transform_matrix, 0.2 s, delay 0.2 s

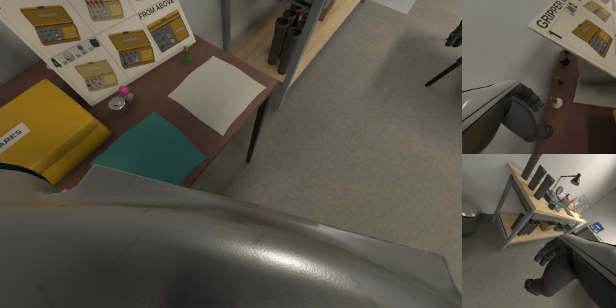R 619 -391 183, 0 0 -100, 99 13 0, 40, tips 15 19 124, 21 74 125, 4 74 125. L 380 722 137, 8 2 -100, -93 -35 -9, 40, tips 15 -19 124, 21 -74 125, 4 -75 125. Base. Head 14 69. Camera 143 14 464, 35 9 -93, 25 -97 0
right matrix: -0.133 0.991 -0.002 0.619 0.991 0.133 -0.001 -0.391 -0.001 -0.002 -1.000 0.183; gripper: 0.040; thumb: 0.015 0.019 0.124; index: 0.021 0.074 0.125; middle: 0.004 0.074 0.125
left matrix: 0.351 -0.933 0.084 0.380 -0.936 -0.351 0.023 0.722 0.008 -0.087 -0.996 0.137; gripper: 0.040; thumb: 0.015 -0.019 0.124; index: 0.021 -0.074 0.125; middle: 0.004 -0.075 0.125
base: 0.000 0.000 0.000
head: 0.251 1.200

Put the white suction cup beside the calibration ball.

right matrix: -0.133 0.991 -0.002 0.619 0.991 0.133 0.000 -0.391 0.000 -0.002 -1.000 0.182; index: 0.021 0.075 0.125
left matrix: 0.238 -0.961 0.144 0.459 -0.971 -0.231 0.061 0.738 -0.025 -0.154 -0.988 0.104; thumb: 0.016 -0.020 0.125
